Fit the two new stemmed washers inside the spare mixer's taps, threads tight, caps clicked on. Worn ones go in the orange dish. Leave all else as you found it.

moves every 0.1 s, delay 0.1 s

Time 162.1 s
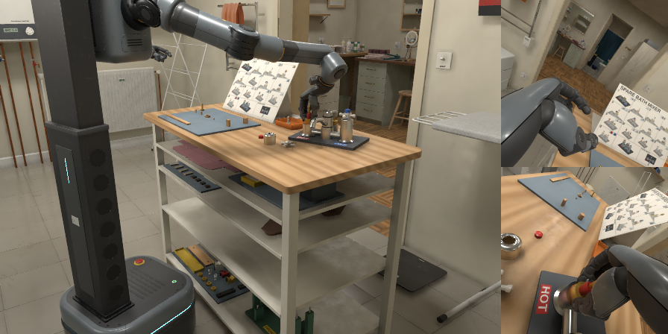C519 R556587636499600500451500587022t516527624i525565625m506565624r487540565e495517580 L397545783582537458454500411019t517478624i526429625m506456575r487460567e293514711

R500499500500519499500t505537484i498479493m500482493r500500497
R500499500500519500500i498479492m500482492r500500497
R500499500500519500500 L499500501
R501499501500519499500t506534486i498481493m500483493r500500497
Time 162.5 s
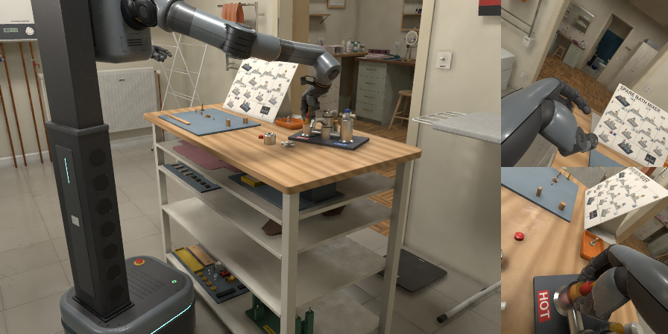C519 R555587636499600500477500597020t515528623i525565625m506564624r487540561e493515570 L397544783582537457454500411019t517478624i526429625m506456575r487460567e293514711

R501499500500518499500t505527490i499485495m500487495 L500500500
R501499500500519500500t505528490i499484495r500501497
R501499500500519500500t504527490i499485495
R501499500500519499500t504528490
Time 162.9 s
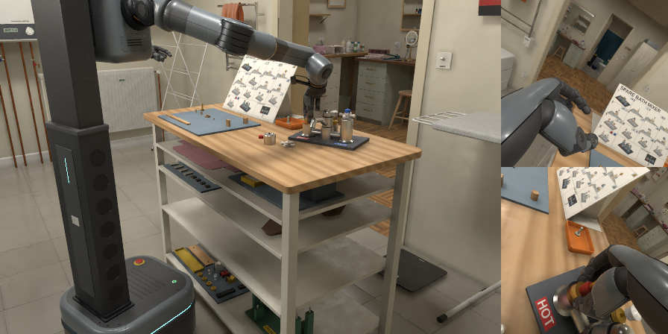C519 R555587636499600500506500600021t516527623i525565625m506564624r487541558e490513562 L396544783582537458454500411019t517478624i526429625m506456575r487460567e293514711

R501499501500519499500r500501499
R502499500500519499500t505531488i499482494m500486494
R502499500500519500500t505534486i498481493m500484493r500501499
R502499500500519500500t506536485i498480493r500501499e500488495
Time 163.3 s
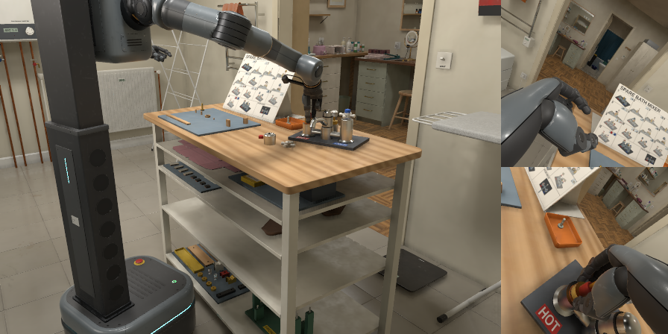C519 R555587636500600500537500593021t516527623i525565625m506564624r487542557e489507555 L396544783582537458454500411019t517478624i526429625m506456575r487460567e293514711

R502499500500519499500
R502499500500519499500
R503499500500519499500
R503499500500519500500t508534486i499482494
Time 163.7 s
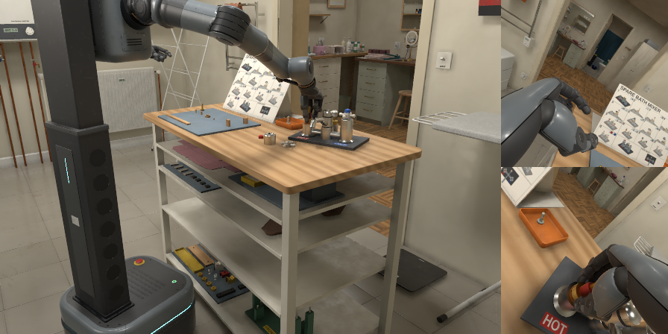C519 R555587637500600501559500581020t513527623i525564625m506564625r486543556e488505554 L396545783582537458454500411019t517478624i526429625m506456575r487460567e293514711

R503499500499515500500t509533487i499483494m500485493
R503499499499510499500t511532487i499484494
R503499499500508499500t511531488m500486494
R503499499500507500500i499485494m500487494
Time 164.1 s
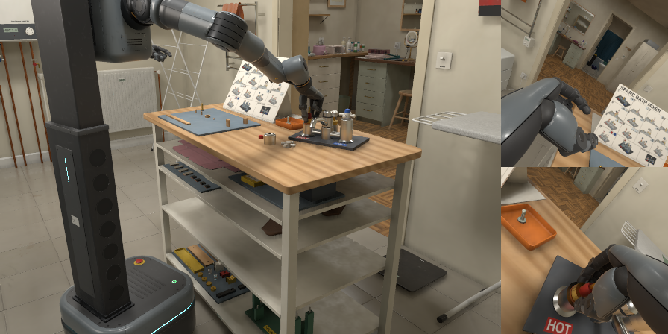C519 R555587637500600501573500569021t514527623i525564625m506563624r486543556e486509552 L396544783582537458454500411019t517478624i526429625m506456575r487460567e293514711

R502499499499507500500t509531489i499485495m500488495
R502499500499507500500t510531489
R502499500499507500500t510533487i499484494m500487494
R502499499500507499500
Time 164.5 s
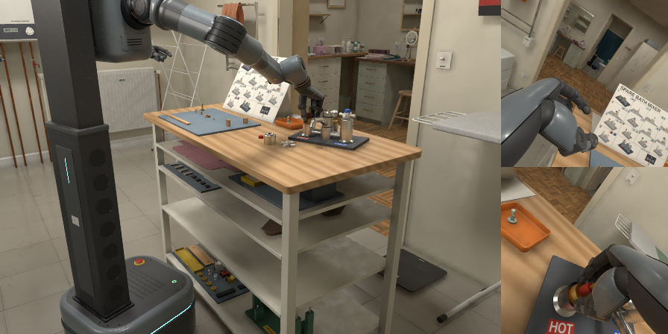C519 R555587637499600500579500562021t514526623i525564625m506563624r486543556e485511552 L396544783582537458454500411019t517478624i526429625m506456575r487460567e293514711

R502499499500507499500t510532488
R502499500499508500500t511533487
R502499500499508500500
R502499500500507500500
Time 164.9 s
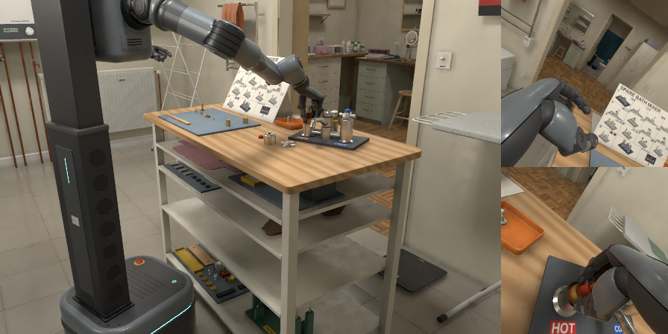C519 R555587637500600500585500553021t514526623i525564625m506563624r486543556e484514552 L396544783582537458454500411019t517478624i526429625m506456575r487460567e293514711

Rt512535486i499483494m500487494
hold
R501499500
Rt511534487m500489495
Rt509526492i499487496m500491497
R501498501499501500500t503509498i500495499m500497499
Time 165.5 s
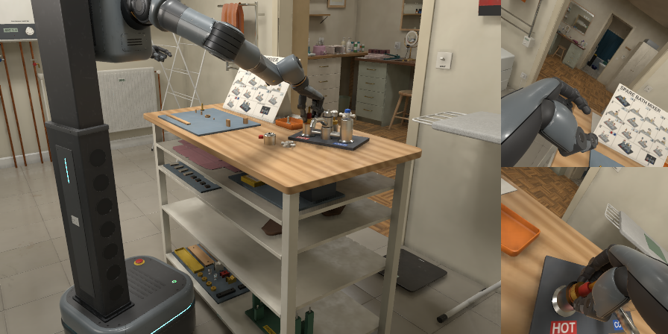C519 R556587636500600501587500550020t515526623i525564625m506562624r486543556e484515552 L397544783582537458454500411019t517478624i526429625m506456575r487460567e293514711

Rt500499500i500501500m500501500
Rt500499500i500501500
Rt501499500i500502500m500502500
Rt501500500i500503500m500503500
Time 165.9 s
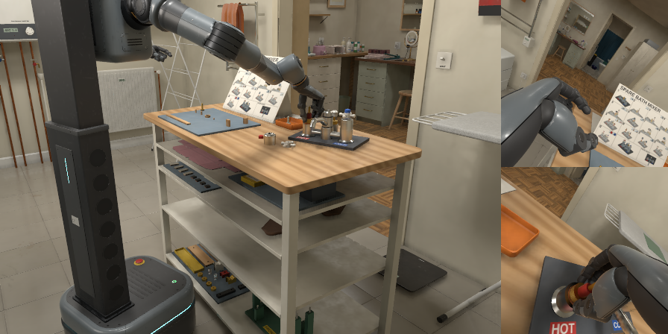C519 R556587637500600500587500550025t514523624i525565625m506563624r486543556e484515552 L397544783582537458454500411019t517478624i526429625m506456575r487460567e293514711

R500498500t501497499i501506500m500506500r500499502
R500490499t502492499i501510500m500511500r500499505
R500480499t503486499i501514500m500516501r500497506
R500471500t502485500i502516500m500518501r500498506
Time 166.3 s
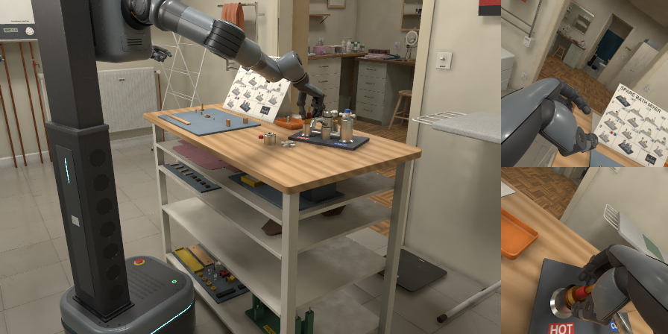C519 R556582637500600500587500549044t516515623i526576625m506575624r487541561e484512552 L396545783582537458454500411019t517478624i526429625m506456575r487460567e293514711

R499465499m500513500r500499505
R496465497500499500500t500496501r500500504e502468491
R492470496500496500500e500467490
R487484495500490500500m500501500
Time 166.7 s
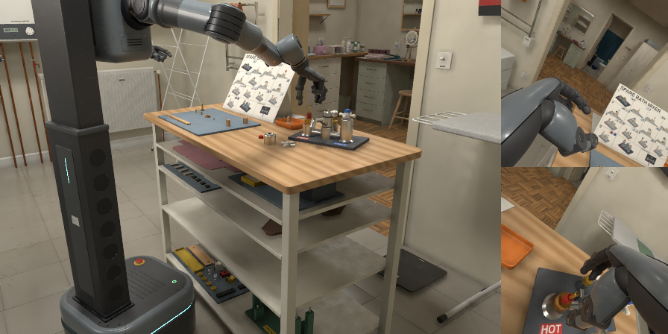C519 R555569636500600500586500551066t517505624i527587625m506587624r487540566e485503549 L396545783582537458454500411019t517478624i526429625m506456575r487460567e293514711

R482497494500484501500
R479505492500482501500
R478508491500482500500
R476508491500481501500
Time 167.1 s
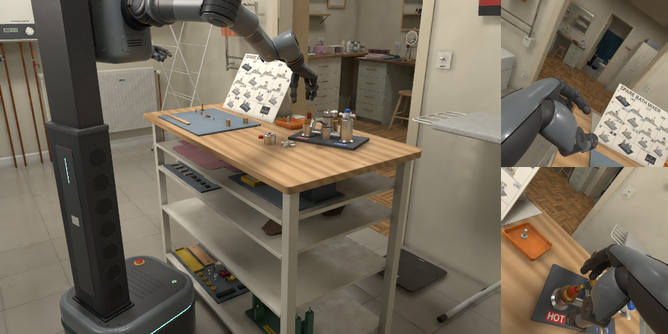C519 R545569632500600500570500572066t517506624i527587625m506588625r487540566e482490543 L397544783582537457454500411019t517478624i526429625m506456575r487460567e293514711

R476508491500481501500
R476508491500482500500
R476508491500482501500
R477508491500482501500
